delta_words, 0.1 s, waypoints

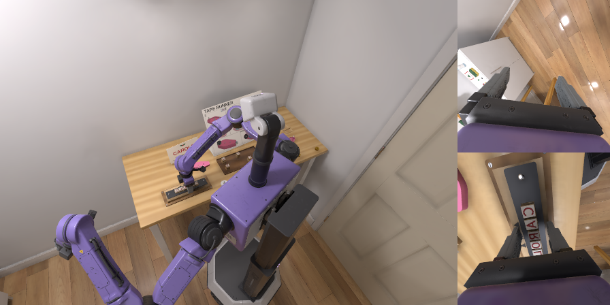R -178 1106 691, 0 100 0, 45 0 -90, 54. L -494 857 260, -40 91 -5, 86 36 -36, 94. Base. Camera 1142, 3 76 65, 100 -4 0

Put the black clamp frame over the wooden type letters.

R up 1 tipaway 0 L right 0 tipaway 0 B500500500
